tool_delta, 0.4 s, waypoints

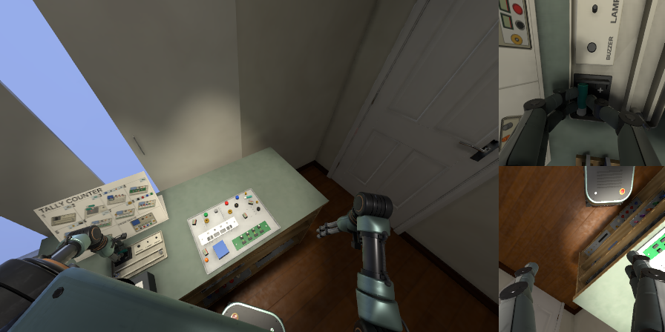R 347 651 246, 0 100 0, -97 0 23, 126, tips 0 -75 146, 12 74 147, -12 74 147. L -610 850 253, -5 100 8, 51 10 -86, 8, tips 0 14 145, 12 -12 146, -12 -12 146. Base. Head 14 46. Camera 1664, 0 72 69, 100 0 0

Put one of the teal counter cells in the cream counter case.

R500499500500500500500 L501501510501500500492t500485493i500511496m500511496 B500500500 E498501
